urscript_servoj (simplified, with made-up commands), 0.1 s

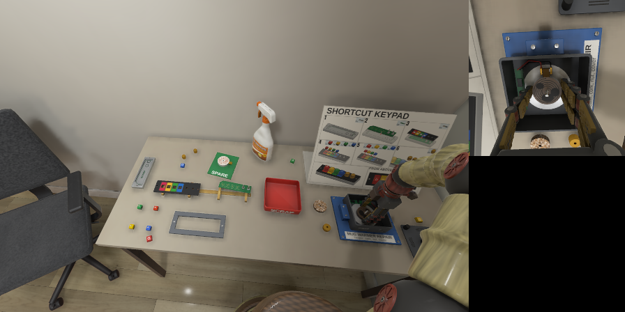R joints 26 20 35 87 0 37 -123, 551 -253 43, 1 -1 -100, -99 -13 -1, 59. Torso joints 249. Base. Camera 53 205 878, 62 14 -77, 22 -98 0
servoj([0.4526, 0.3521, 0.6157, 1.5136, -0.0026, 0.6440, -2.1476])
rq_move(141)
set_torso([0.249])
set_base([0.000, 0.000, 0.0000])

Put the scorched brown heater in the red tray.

servoj([0.4521, 0.3387, 0.6106, 1.5203, -0.0009, 0.6555, -2.1483])
rq_move(152)
set_base([0.000, 0.000, 0.0002])
